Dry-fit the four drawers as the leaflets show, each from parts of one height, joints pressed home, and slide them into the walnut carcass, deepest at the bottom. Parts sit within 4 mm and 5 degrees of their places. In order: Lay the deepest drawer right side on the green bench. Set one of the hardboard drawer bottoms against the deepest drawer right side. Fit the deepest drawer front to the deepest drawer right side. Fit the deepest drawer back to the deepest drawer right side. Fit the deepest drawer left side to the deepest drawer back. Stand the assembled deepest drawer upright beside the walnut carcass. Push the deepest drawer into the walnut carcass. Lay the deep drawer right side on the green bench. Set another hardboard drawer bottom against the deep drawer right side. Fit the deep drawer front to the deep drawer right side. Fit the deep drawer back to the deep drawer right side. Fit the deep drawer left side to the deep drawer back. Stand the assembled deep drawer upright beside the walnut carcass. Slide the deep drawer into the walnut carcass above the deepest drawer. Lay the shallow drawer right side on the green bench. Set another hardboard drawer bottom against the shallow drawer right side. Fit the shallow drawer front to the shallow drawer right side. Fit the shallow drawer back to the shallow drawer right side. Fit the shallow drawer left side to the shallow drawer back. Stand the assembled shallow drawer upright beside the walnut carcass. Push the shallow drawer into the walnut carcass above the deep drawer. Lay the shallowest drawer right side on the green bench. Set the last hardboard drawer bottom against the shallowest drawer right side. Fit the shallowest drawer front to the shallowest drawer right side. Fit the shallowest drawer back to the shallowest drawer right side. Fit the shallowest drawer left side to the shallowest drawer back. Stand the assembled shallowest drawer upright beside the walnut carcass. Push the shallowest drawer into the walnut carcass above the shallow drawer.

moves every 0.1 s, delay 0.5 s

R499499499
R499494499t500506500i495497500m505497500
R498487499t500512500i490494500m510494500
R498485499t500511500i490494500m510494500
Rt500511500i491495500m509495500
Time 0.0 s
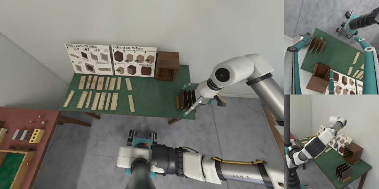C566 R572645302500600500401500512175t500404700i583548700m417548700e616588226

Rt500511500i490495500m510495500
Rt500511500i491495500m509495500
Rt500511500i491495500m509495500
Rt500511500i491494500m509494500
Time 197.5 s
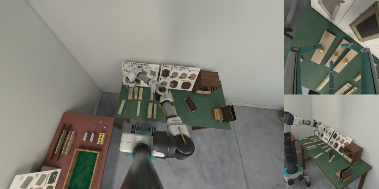C567 R472784388500600499600500497076t500455699i538522699m461522699e537687331

R497518499
R499512499
hold
hold
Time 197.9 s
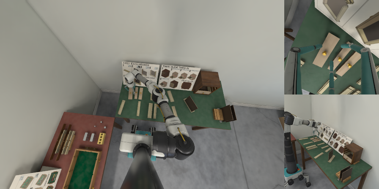C567 R468789388500600500600500498076t500455699i538522699m461522699e530689329

hold
hold
hold
hold
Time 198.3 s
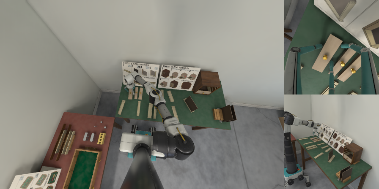C567 R467794388500600500600500498076t500455699i538522699m461522699e526691327

hold
R501498498
hold
hold
R500499499
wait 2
Rt500505500i496497500m504498500
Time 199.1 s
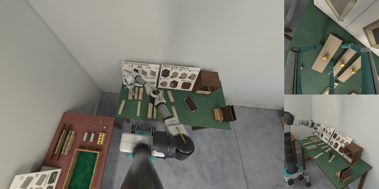C567 R467794388500600500600500498076t500455699i538522699m461522699e527691327

hold
Rt500505500i496498500m504498500
Rt500505500i496498500m504498500
Rt500500501i496498500m504497500
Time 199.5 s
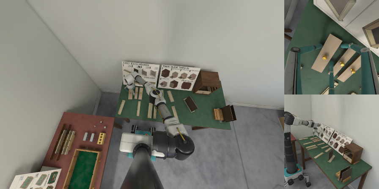C567 R467794388500600500600500498076t500455699i538522699m461522699e526691327

Rt500499500i496497500m504497500
Ri496497500m499500500
Ri496497500
Ri500499500m501499500
Rt500508499i492494498m511494498
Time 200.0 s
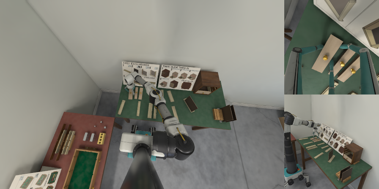C567 R467794388500600500600500498065t500461699i533520699m466520700e526691327

Rt500516497i483489495m520488495
Rt500522495i477485492m523486493
R500495499t500522495i484486494m514487495
R500488499t500524495i491484497m507485497
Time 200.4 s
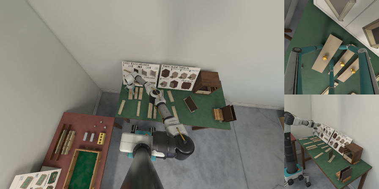C567 R467794388500600500600500498063t500459699i530518700m467519700e526691327

R500478499t500523495i497483498m502483498
R500468499i498481498m502482498
R500464499
R499466498i500481497m501482497
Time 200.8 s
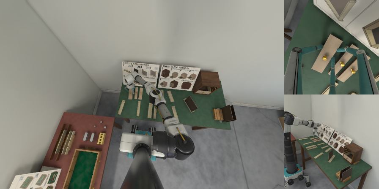C567 R467794388500600500600500498042t500461699i514516696m485516696e526691327

R499474499
R499484498i501481497m499482497
hold
R500497499499500500500
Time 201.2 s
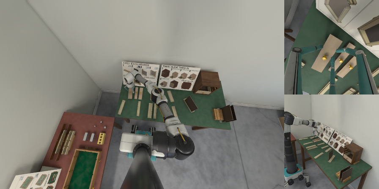C567 R467786388500600501600500498043t500460699i515515697m484514697e531687330

hold
hold
hold
hold
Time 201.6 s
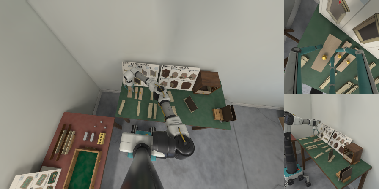C567 R467779388500600500600500498043t500458699i516513697m483513697e534684332

B500495500
B499487500
B499476500
Ri502482498m498483498 B499467500
B498458500
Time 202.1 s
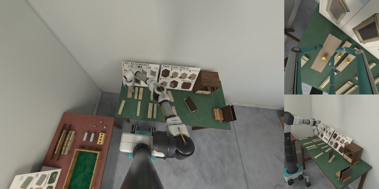C567 R467779388500600500600500498043t500458699i516513697m483513697e533684331

B497451499
B497445499
B497440499
B497435500
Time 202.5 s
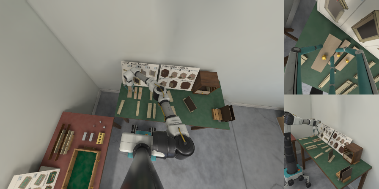C567 R470779388501600500600499498043t500458699i516513697m483513697e541684331

B497432500
B497431499
B496431499
B496432499
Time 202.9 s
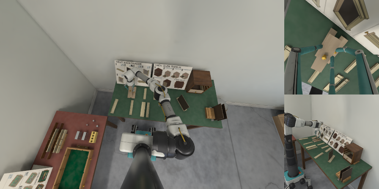C567 R470779388500600500600500498043t500458699i516513697m483513697e541684331

B497435499
B497439499
B497443500
B497449500
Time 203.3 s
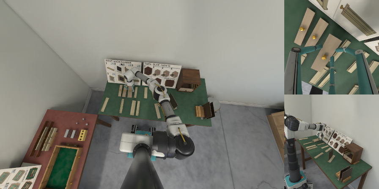C567 R468779388500600500600500498043t500458699i516513697m483513697e538684331

B498457499
B499466499
R496500499 B499475500
B499485500
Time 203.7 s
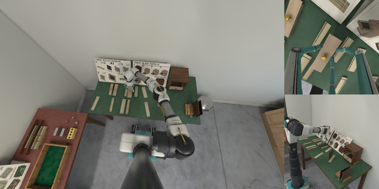C567 R467779388500600500600500498043t500458699i516513697m483513697e535684331

B500494500
hold
hold
hold
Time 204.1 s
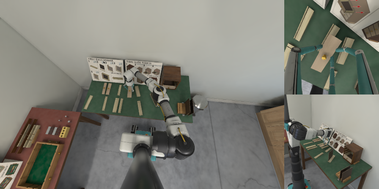C567 R465779388500600500600500498043t500458699i516513697m483513697e530684331

hold
hold
R506498489503491504500t500545486i490475492m509476493
R511497478505482508500t500552482i482470488m517471489
